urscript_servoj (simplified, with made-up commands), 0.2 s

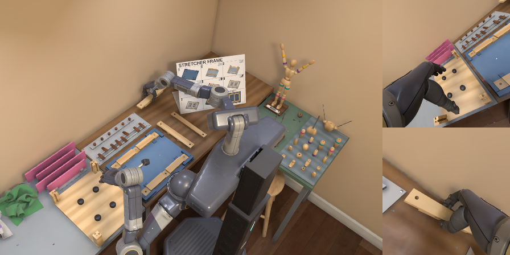R joints 28 82 -86 37 76 -49 10, 741 -276 35, 0 0 -100, 100 3 0, 31, tips 14 22 124, 25 67 126, 7 69 124, -10 40 62, -21 39 56. L joints -99 -66 140 129 76 -112 27, 348 321 203, 0 0 -100, -100 0 0, 96, tips 15 12 123, 21 -106 124, 4 -106 125, -13 -107 122, -28 -104 102. Torso joints 500. Base. Camera -337 828 1571, 37 -54 -76, -76 -64 9
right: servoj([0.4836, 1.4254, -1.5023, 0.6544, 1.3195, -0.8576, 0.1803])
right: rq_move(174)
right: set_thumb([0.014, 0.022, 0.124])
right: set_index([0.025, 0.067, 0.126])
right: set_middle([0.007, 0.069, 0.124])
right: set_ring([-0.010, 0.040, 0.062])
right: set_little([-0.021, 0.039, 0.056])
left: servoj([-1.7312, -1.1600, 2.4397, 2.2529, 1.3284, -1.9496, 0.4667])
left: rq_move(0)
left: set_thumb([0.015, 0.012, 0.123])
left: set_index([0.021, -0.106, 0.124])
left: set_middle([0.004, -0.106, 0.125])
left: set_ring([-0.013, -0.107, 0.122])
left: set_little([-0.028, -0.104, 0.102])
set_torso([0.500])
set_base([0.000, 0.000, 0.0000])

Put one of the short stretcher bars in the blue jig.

right: servoj([0.5395, 1.4445, -1.4860, 0.8398, 1.3227, -0.9293, 0.1745])
right: rq_move(213)
right: set_thumb([0.018, 0.045, 0.118])
right: set_index([0.022, 0.050, 0.121])
right: set_middle([0.006, 0.061, 0.122])
right: set_ring([-0.010, 0.040, 0.059])
right: set_little([-0.021, 0.039, 0.055])
set_base([0.000, 0.000, 0.0002])
